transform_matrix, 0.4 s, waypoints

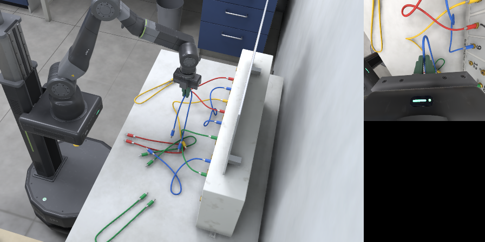R 571 136 967, 1 5 -100, 99 -14 0, 5. Base. Camera 805 -1040 2190, -13 64 -76, 96 27 6
matrix: 0.143 0.990 0.009 0.571 0.989 -0.143 0.047 0.136 0.048 0.002 -0.999 0.967; gripper: 0.005
base: 0.000 0.000 0.000

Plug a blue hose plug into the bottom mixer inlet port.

matrix: 0.111 0.994 0.005 0.552 0.993 -0.111 0.051 0.175 0.051 -0.001 -0.999 1.024; gripper: 0.000
